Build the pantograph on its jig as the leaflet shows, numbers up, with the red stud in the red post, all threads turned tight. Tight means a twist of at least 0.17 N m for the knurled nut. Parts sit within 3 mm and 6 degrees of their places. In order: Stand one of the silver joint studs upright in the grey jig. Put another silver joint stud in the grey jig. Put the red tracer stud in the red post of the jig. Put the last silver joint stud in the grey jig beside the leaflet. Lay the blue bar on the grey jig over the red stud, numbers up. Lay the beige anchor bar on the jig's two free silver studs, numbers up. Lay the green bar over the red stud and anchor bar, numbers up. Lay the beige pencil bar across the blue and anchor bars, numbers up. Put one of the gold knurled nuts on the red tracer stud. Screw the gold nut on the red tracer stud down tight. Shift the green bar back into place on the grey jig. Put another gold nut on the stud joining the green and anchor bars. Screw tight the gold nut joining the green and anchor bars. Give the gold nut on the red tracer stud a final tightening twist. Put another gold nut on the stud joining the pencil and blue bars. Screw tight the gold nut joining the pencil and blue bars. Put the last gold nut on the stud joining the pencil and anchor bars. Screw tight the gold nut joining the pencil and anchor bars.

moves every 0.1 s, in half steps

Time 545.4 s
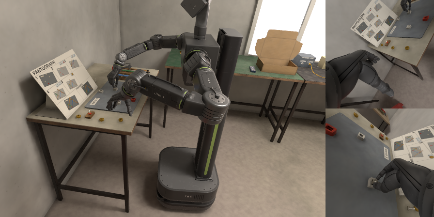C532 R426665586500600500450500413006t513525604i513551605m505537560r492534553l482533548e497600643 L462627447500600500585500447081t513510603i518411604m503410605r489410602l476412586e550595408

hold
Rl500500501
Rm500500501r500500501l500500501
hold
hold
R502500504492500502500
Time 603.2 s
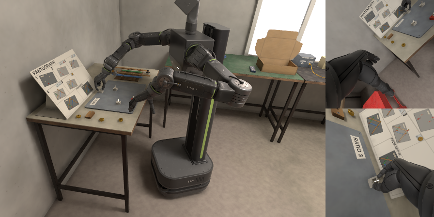C532 R404667574499600506412502453010t513524605i512557605m506537562r492534555l482533550e457600647 L485627451500600500597500476081t513510603i518411604m503410605r489410602l476412586e581595441

Ri500499500
Ri500498500
Ri500498500m500500501
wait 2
R503478501
R504452503
R504418507
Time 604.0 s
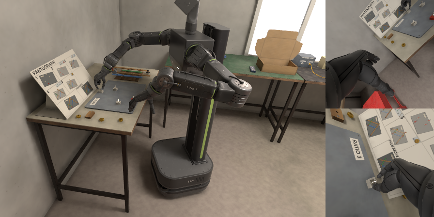C532 R404663574499600506412502453009t513524605i513555605m506536563r492534555l482533550e457599648 L485627451500600500597500476081t513510603i518411604m503410605r489410602l476412586e581595441

R511398519500496500500
R532412555499478498500
R553442594498458496500
R572472623496446497500
R577488638495440496500
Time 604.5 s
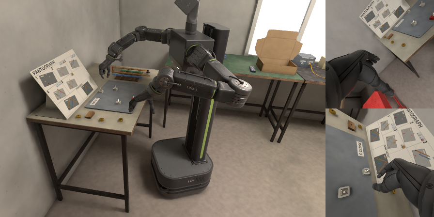C532 R412649589498600505424502435009t513524605i513555605m506536563r492534555l482533550e466591663 L485627451500600500597500476081t513510603i518411604m503410605r489410602l476412586e581595441

R581496640495440496500
R579498641495440496500
R581498640496440497500
R579498641496440497500
R580500639496440497500
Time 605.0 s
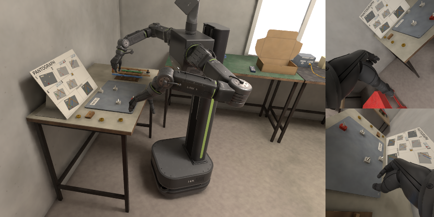C532 R428649618499600503458502409009t513524605i513555605m506536563r492534555l482533550e491588682 L485627451500600500597500476081t513510603i518411604m503410605r489410602l476412586e581595441

R576500634494442497500
R565506615495450496500
R552512590496460497500
R533520557
R518526529499488498500
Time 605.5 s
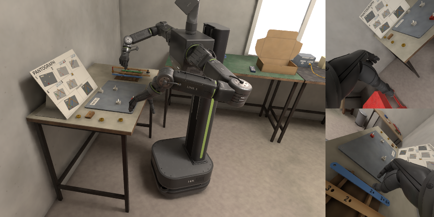C532 R438651637499600500485500401009t513524605i513555605m506536563r492534555l482533550e504585687 L485627451500600500597500476081t513510603i518411604m503410605r489410602l476412586e581595441

R508522511
R505516504
R503510501
R503506501
hold
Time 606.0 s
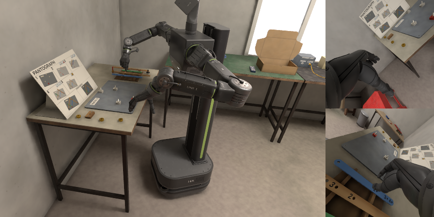C532 R439654638500600500487500401009t513524605i513555605m506536563r492534555l482533550e504586687 L485627451500600500597500476081t513510603i518411604m503410605r489410602l476412586e581595441

hold
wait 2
Rt500497500i500505501m499500503
Rt500486501i501515502m499502517
Rt500474500i503524501m498519535
Rt500470498i506527498m498546538
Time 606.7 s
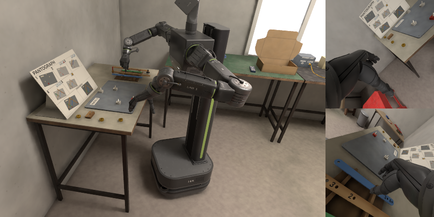C532 R439655638500600500487500401039t513507606i514574607m504544589r492534555l482533550e504586687 L485627451500600500597500476081t513510603i518411604m503410605r489410602l476412586e581595441

Rt500478497i505520497m501546525
Ri505511497m502535508
Rt500495499i502504499m502517500
hold
hold
